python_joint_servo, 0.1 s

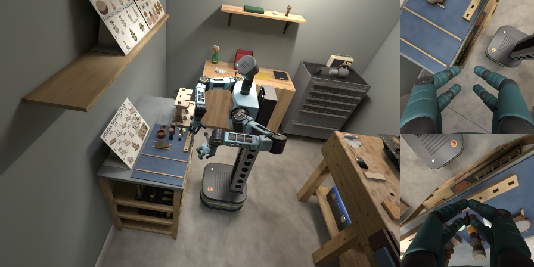R joints 89 -6 -93 91 -98 92 -141, 356 114 113, 12 -7 -99, 52 85 1, 0, tips 19 -5 131, 19 8 131, -19 12 132, -19 -12 132. L joints 72 136 -66 133 -58 75 -155, 263 420 219, 24 -26 -93, -87 -48 -9, 21, tips 19 18 131, 19 -19 131, -19 -19 131, -19 18 131. Torso joints 688. Base. Camera 288 1273 1155, 1 -74 -67, -99 -11 11
right.servo_j([1.546, -0.109, -1.623, 1.593, -1.710, 1.601, -2.462])
right.gripper.move(0.000)
right.move_thumb(0.019, -0.005, 0.131)
right.move_index(0.019, 0.008, 0.131)
right.move_middle(-0.019, 0.012, 0.132)
right.move_ring(-0.019, -0.012, 0.132)
left.servo_j([1.261, 2.371, -1.159, 2.320, -1.007, 1.314, -2.700])
left.gripper.move(0.021)
left.move_thumb(0.019, 0.018, 0.131)
left.move_index(0.019, -0.019, 0.131)
left.move_middle(-0.019, -0.019, 0.131)
left.move_ring(-0.019, 0.018, 0.131)
torso.move(0.688)
base.move(0.000, 0.000, 0.000)

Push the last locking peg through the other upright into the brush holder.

right.servo_j([1.607, -0.114, -1.543, 1.664, -1.637, 1.682, -2.393])
right.move_thumb(0.019, -0.002, 0.130)
right.move_index(0.019, 0.004, 0.130)
right.move_middle(-0.019, 0.005, 0.129)
right.move_ring(-0.019, -0.005, 0.129)
left.servo_j([1.260, 2.369, -1.158, 2.319, -1.006, 1.315, -2.698])
left.move_thumb(0.019, 0.019, 0.132)
